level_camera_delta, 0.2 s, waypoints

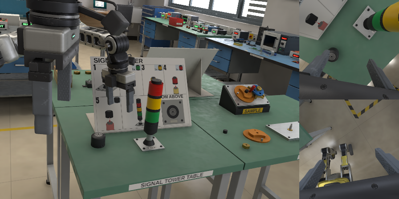R -120 178 408, 0 100 0, 5 0 -100, 110. L -60 379 942, 11 99 5, 76 -6 -65, 83. Base. Camera 539, 4 35 94, 99 -11 0

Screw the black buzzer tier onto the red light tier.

R500500500 L450561496494467506500 B500500500
